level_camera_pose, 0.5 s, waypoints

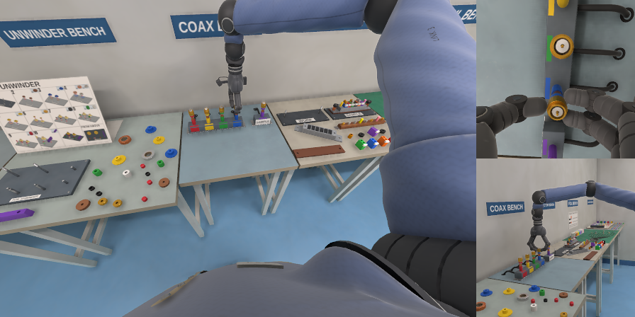R -12 457 711, 0 100 0, -18 0 98, 20, tips 0 -22 159, 15 20 160, -15 20 160. Base. Camera 562, 0 77 64, 100 0 0
R497614428500600500482500598020t500500500i500500500m500500500 B500500500

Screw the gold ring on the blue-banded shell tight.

R497613428500600500438500578027t500497500i500504500m500505500
